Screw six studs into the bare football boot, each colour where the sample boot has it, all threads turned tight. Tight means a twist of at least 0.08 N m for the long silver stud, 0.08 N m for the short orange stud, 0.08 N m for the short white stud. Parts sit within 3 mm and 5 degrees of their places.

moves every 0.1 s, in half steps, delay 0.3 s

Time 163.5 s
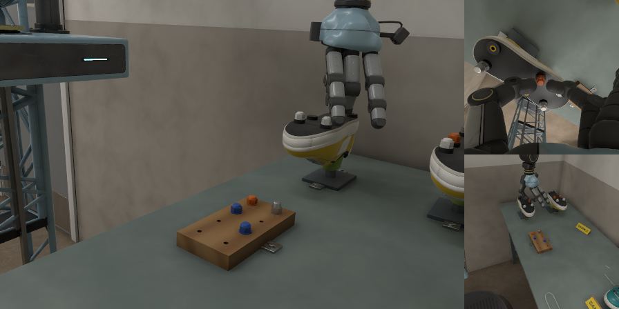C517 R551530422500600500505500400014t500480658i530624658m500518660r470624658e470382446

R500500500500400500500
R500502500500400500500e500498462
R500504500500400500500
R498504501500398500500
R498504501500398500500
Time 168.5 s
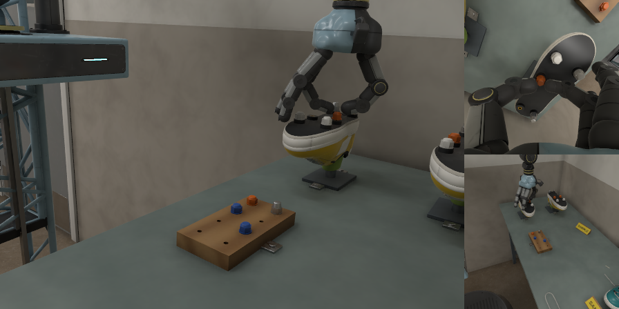C517 R550530422500600499400500503012t500481658i530596675m500516660r470602674e471391470

R500498497500402500500i500507494r500505496
R500500500500402500500i500505496r500506495
R500500500500402500500i500505496
R500500500500402500500i500503497r500505496e498488458
R500498500500400500500r500505496
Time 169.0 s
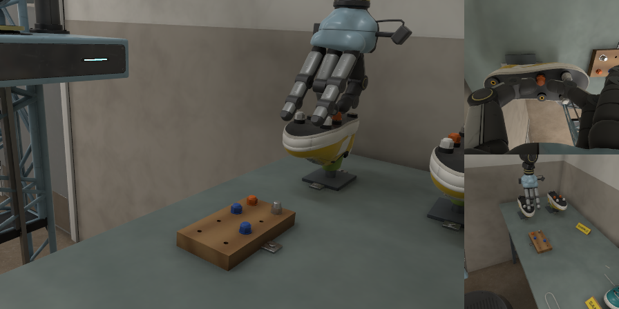C517 R550530422500600499437500422015t500480658i530619662m500518660r470615665e470385456

R500500500500400500500
R502502499501402502500i500504497r500505495
R500502500501402502500r500503497
R501502502500402500500i500502498
R500504500502402499500
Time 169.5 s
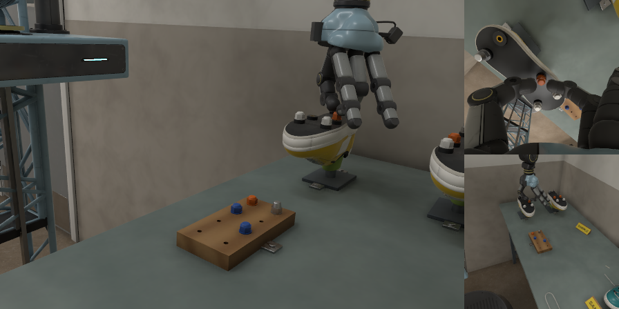C517 R550530422500600499525499403015t500480658i530622660m500518660r470621660e469381445

R500504500502402499500
R499504498500416500500
R498502501500454500500
hold
R500500500
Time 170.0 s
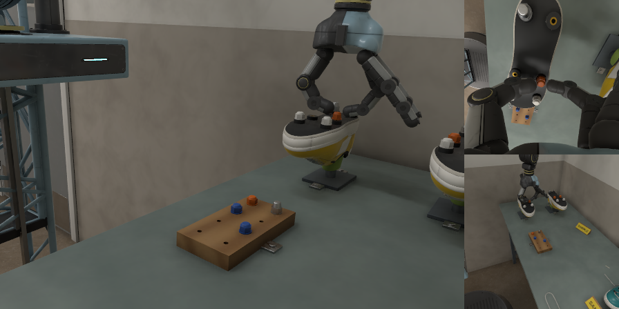C517 R551531422500600500592500462015t500480658i530625657m500518660r470624657e470380432

hold
Rt500503500m500497500
R500500500500502500500t500505500m500495500
R500500500500506500500m500495500
R500500500500518500500t500504500m500495500
